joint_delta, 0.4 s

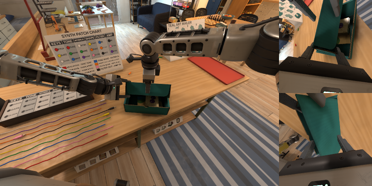R joints 97 5 -107 74 96 -74 -25, 499 21 159, 11 0 -99, 99 4 11, 75. L joints 102 51 -135 117 4 -19 32, 480 123 131, 57 -55 -61, -74 -4 -67, 65. Torso joints 465. Base. Head 8 48. Camera 118 11 516, 66 9 -74, 14 -99 0

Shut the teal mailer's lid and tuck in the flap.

R443431539277619362341499 L502501498500498505496497 B500500500
